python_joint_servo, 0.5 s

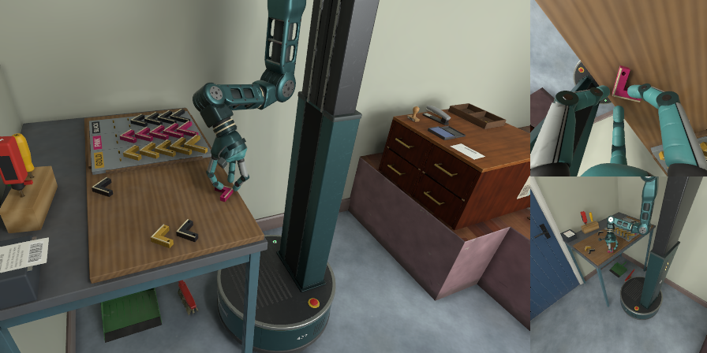R joints -22 -6 107 41 -104 91, 285 158 914, 0 0 -100, 50 -86 0, 32, tips 0 -24 152, 21 12 153, -21 12 153. Torso joints 838. Base. Camera 559 945 1487, -37 -75 -55, -91 40 6
arm.servo_j([-0.381, -0.113, 1.875, 0.715, -1.811, 1.586])
arm.gripper.move(0.032)
arm.move_thumb(0.000, -0.024, 0.152)
arm.move_index(0.021, 0.012, 0.153)
arm.move_middle(-0.021, 0.012, 0.153)
torso.move(0.838)
base.move(0.000, 0.000, 0.000)

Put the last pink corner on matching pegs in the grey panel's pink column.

arm.servo_j([-0.378, -0.108, 1.800, 0.705, -1.760, 1.537])
arm.gripper.move(0.005)
arm.move_thumb(0.000, -0.015, 0.153)
arm.move_index(0.013, 0.007, 0.153)
arm.move_middle(-0.012, 0.007, 0.153)
